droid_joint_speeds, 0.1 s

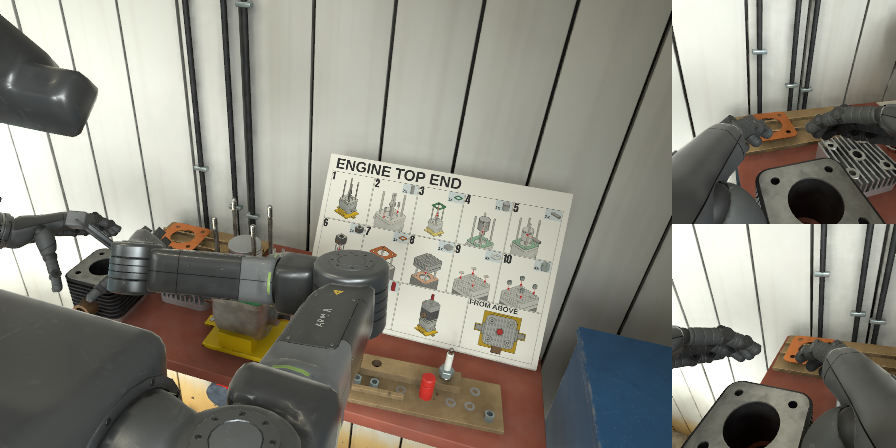R joints 87 3 -95 100 20 -62 127, 471 228 88, 9 67 -74, 99 1 13, 96, tips 15 -32 112, 21 125 112, 4 125 113, -12 126 108, -29 121 88. L joints 98 89 -106 117 106 -17 23, 469 285 90, 11 -67 -74, -99 -1 -14, 96, tips 15 32 111, 21 -125 111, 4 -126 112, -12 -126 109, -30 -121 88. Torso joints 187. Base. Camera -107 -326 633, 82 23 -52, 30 -95 5

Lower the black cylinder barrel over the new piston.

[-0.04, -0.02, -0.17, -0.06, -0.15, 0.09, 0.16, 0.00, 0.000, 0.000, 0.000, 0.000, 0.000, 0.000, 0.000, 0.000, 0.000, 0.000, 0.000, 0.000, 0.000, 0.000, 0.000, -0.14, -0.06, -0.08, -0.08, 0.24, 0.20, -0.34, 0.00, 0.000, 0.000, 0.000, 0.000, 0.000, 0.000, 0.000, 0.000, 0.000, 0.000, 0.000, 0.000, 0.000, 0.000, 0.000, -0.006, 0.000, 0.000, 0.00]
